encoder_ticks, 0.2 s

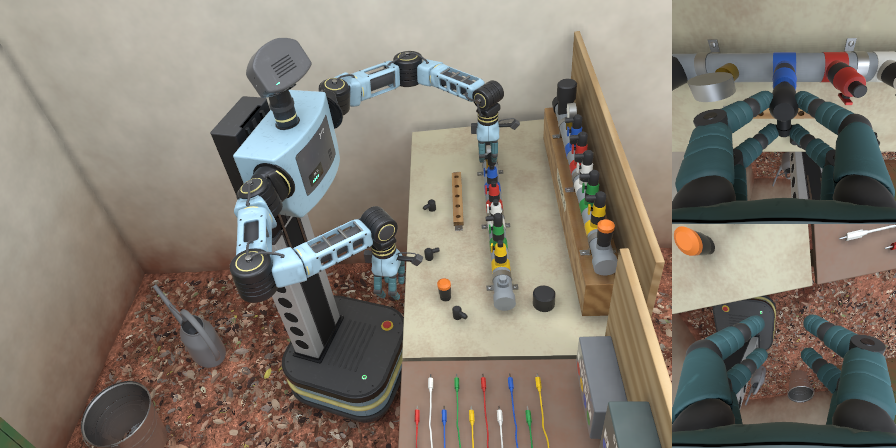R joints 100 68 -101 121 -88 86 -43, 406 -252 216, 0 0 -100, 12 -99 0, 35, tips 18 -25 131, 19 26 131, -19 25 131, -19 -25 131. L joints 77 61 -79 89 -95 91 -46, 501 346 184, -4 0 -100, 28 -96 -1, 17, tips 19 16 130, 19 -17 131, -19 -12 131, -19 12 131. Torso joints 731. Base. Camera 902 -1130 1380, -42 61 -67, 89 40 -20
3184,2816,896,3428,1048,3028,1554,35,18,-25,131,19,26,131,-19,25,131,-19,-25,131,2924,2744,1153,3066,966,3088,1526,17,19,16,130,19,-17,131,-19,-12,131,-19,12,131,731,0,0,2048

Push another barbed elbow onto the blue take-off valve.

3184,2816,896,3428,1048,3029,1554,35,18,-26,131,19,26,131,-19,25,131,-19,-25,131,2907,2739,1146,3058,958,3068,1522,2,19,0,124,19,9,119,-19,12,118,-19,-12,118,731,0,0,2048
